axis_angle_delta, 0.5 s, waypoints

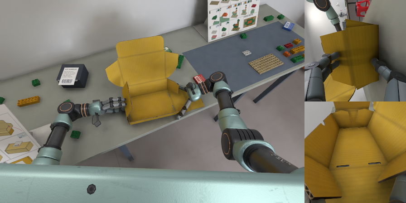R 508 -88 16, -18 85 -50, 98 22 2, 126, tips 0 -92 136, 12 100 131, -12 101 129. L 447 151 64, 23 -97 -11, 14 15 -98, 77, tips 0 48 145, 12 -47 147, -12 -47 147. Base. Head 2 60. Camera 119 3 683, 50 2 -87, 3 -100 0

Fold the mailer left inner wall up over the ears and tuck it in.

right position: -0.1 0.1 -0.2; rotation: -0.27 0.35 0.90 0.9; thumb: 0.0 3.3 1.6; index: 0.0 -1.1 0.8; middle: 0.0 0.1 -0.1
left position: 0.1 -0.2 0.0; rotation: -0.84 -0.54 -0.08 0.6; gripper: 7.8; thumb: 0.0 0.1 0.0; index: 0.0 0.0 -0.1; middle: 0.0 0.0 0.0
base: 0.0 0.0 0.0
